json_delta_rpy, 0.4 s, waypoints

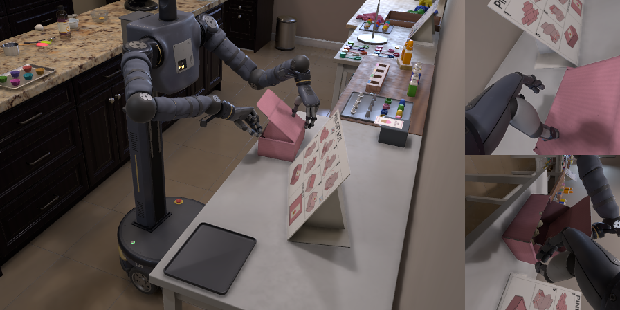R 493 -64 119, 78 8 -63, -10 99 1, 3, tips 15 38 123, 21 56 124, 6 57 124, -10 43 56, -22 41 51. L 601 114 128, -12 -6 -99, -85 52 7, 82, tips 15 3 124, 24 -94 125, 7 -94 126, -10 -40 66, -21 -39 60. Base. Camera 1166 -1485 964, -41 75 -52, 87 49 3

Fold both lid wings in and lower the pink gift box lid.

{"right": {"position": {"x": 1.6, "y": -19.0, "z": 7.5}, "rotation": {"roll": 1.4, "pitch": 12.5, "yaw": -12.2}, "grip": 0.00, "thumb": {"thumb_x": 1.1, "thumb_y": 7.2, "thumb_z": -1.6}, "index": {"index_x": 2.0, "index_y": -1.5, "index_z": -0.5}, "middle": {"middle_x": 0.4, "middle_y": -2.8, "middle_z": -0.9}, "ring": {"ring_x": 0.1, "ring_y": -2.5, "ring_z": 8.5}, "little": {"little_x": 0.1, "little_y": -1.5, "little_z": 7.7}}, "left": {"position": {"x": 2.5, "y": 3.8, "z": -10.9}, "rotation": {"roll": -5.3, "pitch": 9.7, "yaw": 7.4}, "grip": 0.89, "thumb": {"thumb_x": 1.1, "thumb_y": 2.6, "thumb_z": 0.0}, "index": {"index_x": 0.0, "index_y": -1.0, "index_z": 0.0}, "middle": {"middle_x": 0.0, "middle_y": -1.8, "middle_z": 0.0}, "ring": {"ring_x": -0.1, "ring_y": -0.2, "ring_z": 0.1}, "little": {"little_x": 0.3, "little_y": 0.1, "little_z": -0.1}}, "base": {"forward": -0.1, "left": 0.0, "turn_left": 0.0}}
